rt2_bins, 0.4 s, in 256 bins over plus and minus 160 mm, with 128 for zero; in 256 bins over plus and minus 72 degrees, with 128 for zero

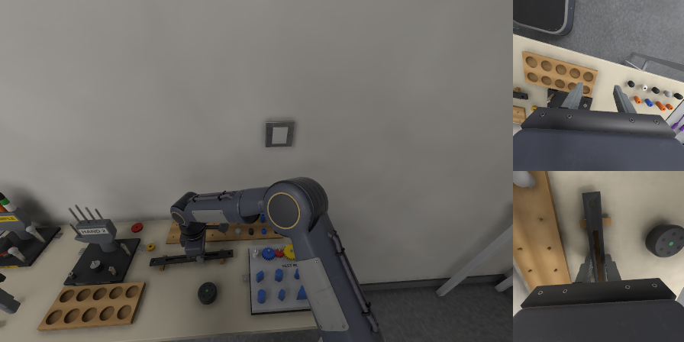R 454 137 23, -1 0 -100, -100 -2 1, 24. L 286 534 152, 0 0 -100, -15 99 0, 57. Base. Camera 59 -6 659, 79 -8 -60, -9 -100 0

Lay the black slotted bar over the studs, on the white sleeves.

0 128 128 134 128 128 128 255 128 128 128 128 128 128 123 128 128 128
